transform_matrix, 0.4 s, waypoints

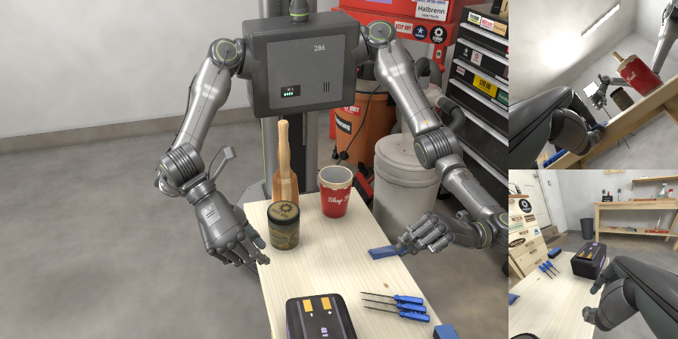R 790 -273 92, 0 57 -82, 100 0 0, 14, tips 18 33 148, 18 79 149, 7 51 88, -12 48 79, -25 47 71. L 771 59 8, 3 -87 -50, 2 50 -87, 0, tips 18 -46 146, 20 -64 148, 8 -53 75, -12 -49 67, -26 -49 61. Camera 1426 -353 714, -83 10 -55, 16 98 -6
right matrix: 0.002 1.000 -0.002 0.790 0.819 -0.001 0.574 -0.273 0.574 -0.003 -0.819 0.092; gripper: 0.014; thumb: 0.018 0.033 0.148; index: 0.018 0.079 0.149; middle: 0.007 0.051 0.088; ring: -0.012 0.048 0.079; little: -0.025 0.047 0.071
left matrix: -0.999 0.018 0.029 0.771 -0.016 0.500 -0.866 0.059 -0.030 -0.866 -0.500 0.008; gripper: 0.000; thumb: 0.018 -0.046 0.146; index: 0.020 -0.064 0.148; middle: 0.008 -0.053 0.075; ring: -0.012 -0.049 0.067; little: -0.026 -0.049 0.061

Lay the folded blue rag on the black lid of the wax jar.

right matrix: -0.001 1.000 0.002 0.790 0.820 -0.001 0.572 -0.273 0.572 0.002 -0.820 0.092; gripper: 0.015; index: 0.017 0.078 0.149; middle: 0.007 0.052 0.089; little: -0.026 0.047 0.070
left matrix: -0.999 0.019 0.030 0.771 -0.016 0.501 -0.865 0.060 -0.031 -0.865 -0.501 0.020; thumb: 0.019 -0.057 0.142; index: 0.022 -0.052 0.144; ring: -0.012 -0.052 0.066; little: -0.025 -0.049 0.061
